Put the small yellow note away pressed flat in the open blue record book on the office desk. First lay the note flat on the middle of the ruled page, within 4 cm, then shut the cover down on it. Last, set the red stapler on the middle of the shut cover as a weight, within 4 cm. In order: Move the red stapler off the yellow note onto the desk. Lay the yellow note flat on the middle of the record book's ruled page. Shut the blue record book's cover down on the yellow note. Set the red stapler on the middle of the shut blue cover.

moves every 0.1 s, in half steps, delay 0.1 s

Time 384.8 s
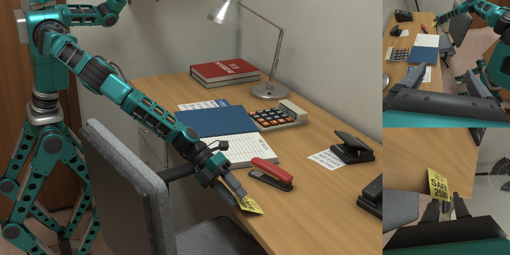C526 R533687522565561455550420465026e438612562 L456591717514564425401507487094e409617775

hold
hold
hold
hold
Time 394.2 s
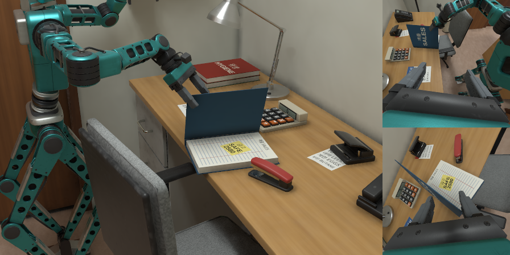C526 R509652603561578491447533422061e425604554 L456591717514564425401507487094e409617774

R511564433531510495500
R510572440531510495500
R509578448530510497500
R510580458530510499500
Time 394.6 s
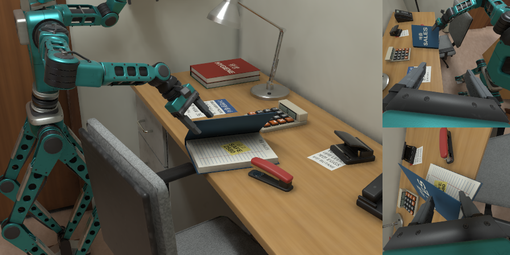C526 R511668589564577504443551436061e416604550 L455591717514564425401507487094e409617774

R509578467529510500500
R502560481522506499500
R495538489513504500500
R476518491507502501500
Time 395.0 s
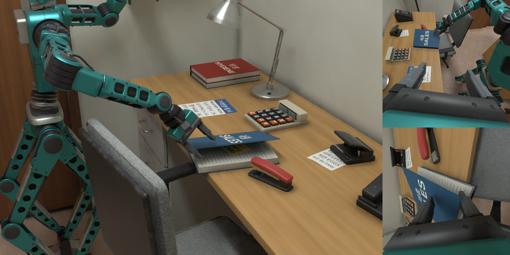C526 R512682584564575514439561449061e418604551 L456591717514564425401507487094e409617774

R460504490
R459500492
R469500494e472500491
R486500498
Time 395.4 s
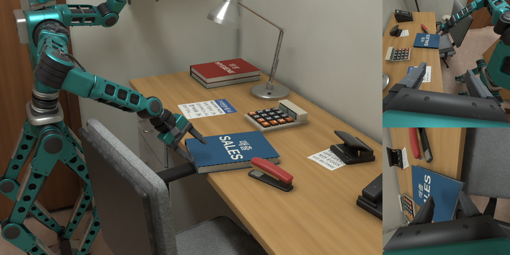C526 R504682582564575515439561450061e411603549 L456591717514564425401507487094e409617774

hold
R500500500
hold
R502496499497500499500
R505480496490502498500
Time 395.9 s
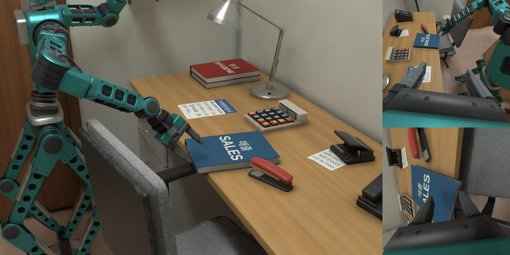C526 R503682582564575514439561449061e410603549 L456591717514564425401507487094e409617774

R513462490479502497533
R535456484471502498500
R557462481467502500500
R578472478466502502500
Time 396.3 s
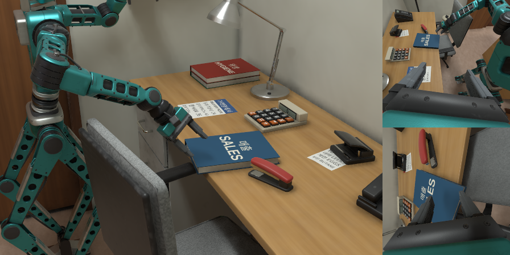C526 R509674580565576500440552440071e414604550 L455591717514564425401507487094e409617774

R591480474467504504500
R596488474467504504500
R598494475467502504500e590510547
R597500476468502506500
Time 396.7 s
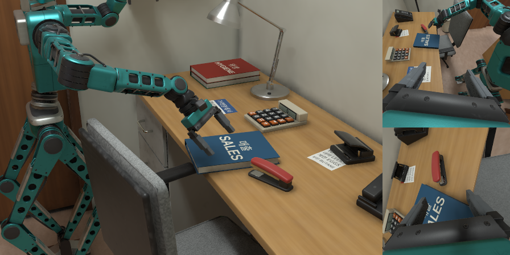C526 R529671574563575479437533430094e433607558 L456591717514564425401507487094e409617774

R592504476466504507500
R580512477467504509500
R566516481469504510500
R544516485476504509500
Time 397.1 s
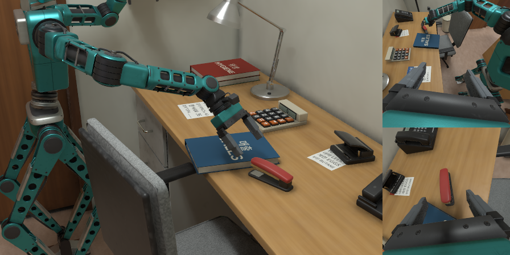C526 R548672568557572460433511426094e451611574 L456591717514564425401507487094e409617774

R523512492484502507500
R509506496491500504500
hold
hold
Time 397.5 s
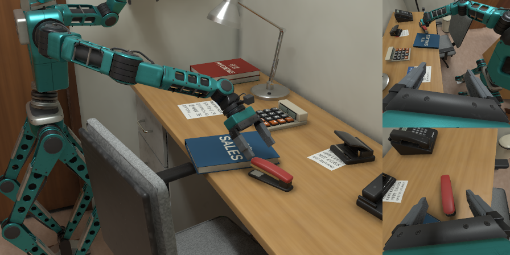C526 R553674567553570451432500426094e455612580 L456591717514564425401507487094e409617774

hold
R507518492
R517536484
R519548483
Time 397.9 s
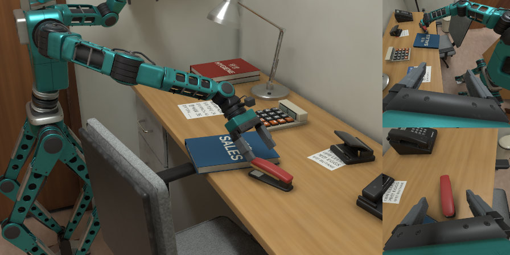C526 R555678565553570451432500426094e457615583 L456591717514564425401507487094e409617774

R516552486
R509548491
R505538496
R502528499
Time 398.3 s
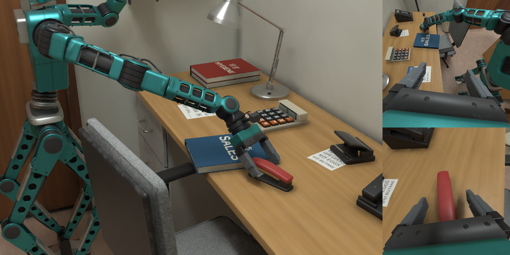C526 R557689563553570451432500426094e460622592 L456591717514564425401507487094e409617774

R500520500
R500510500
hold
hold
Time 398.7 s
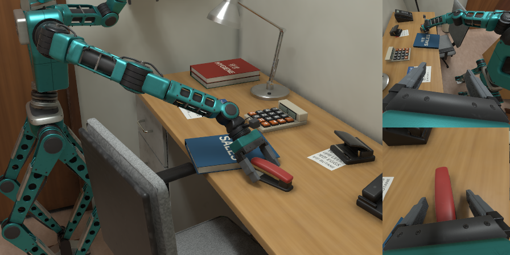C526 R557691563553570451432500426094e460624594 L456591717514564425401507487094e409617774

R500500500500500500460
R500500500500502500460
R500500500500500500460
R501500502500500500460
R500500500500500500460
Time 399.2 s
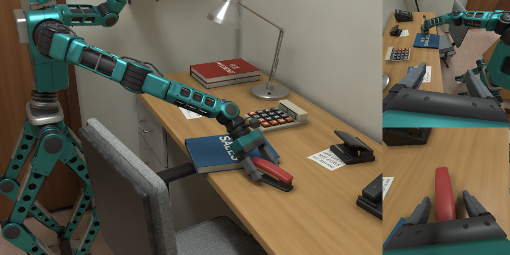C526 R557691563553570451432500427069e460625594 L456591717514564425401507487094e409617774

R500500500500500500460
R499500498500500500460
R500500500500500500460
R500500500500500500490
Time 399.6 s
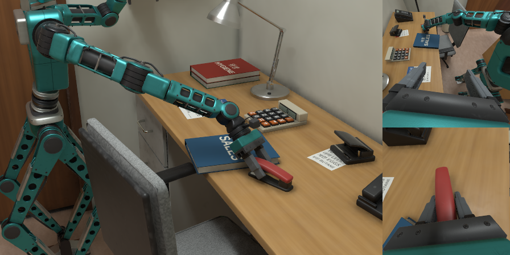C526 R557691563553570451432500427040e460624594 L456591717514564425401507487094e409617774

R500500500500500500490
R500498500500500500490
R500480500
R499458503
R495442502
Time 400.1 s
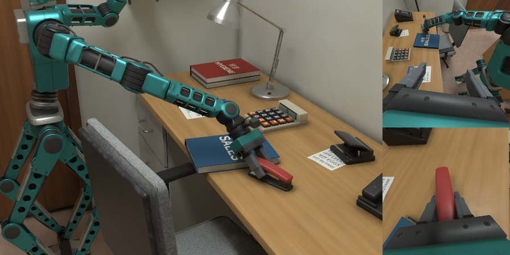C526 R557689563552570451432500427039e460621590 L456591717514564425401507487094e409617774

R494442505
R497456503
R499472503
R500486500
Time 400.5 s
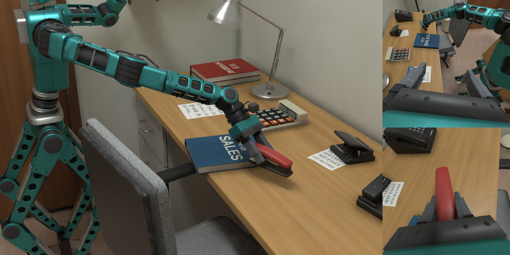C526 R556678564552570451432500427039e458615584 L456591717514564425401507487094e409617774

R500494500499500498500
R500498500
hold
R497498503
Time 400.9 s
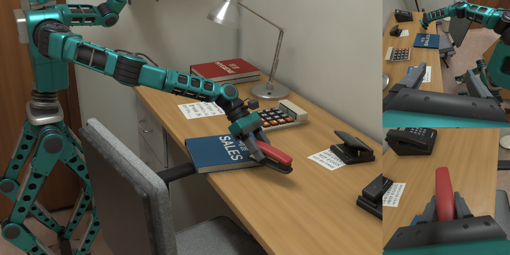C526 R556677564553570451432500427039e457615584 L456591717514564425401507487094e409617774

R484498527e493488485
R467496552e489480476
R454498572e489484476
R447504581e493490484
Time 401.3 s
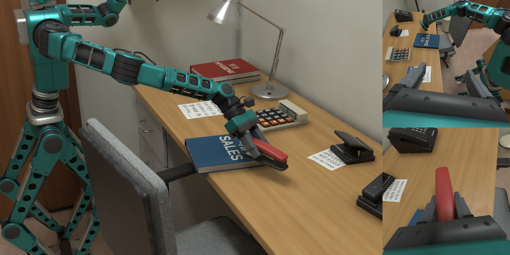C526 R551677572553569451432500427039e455612580 L456591717514564425401507487094e409617774

R447508586
R447510586
R447514586
R447518586
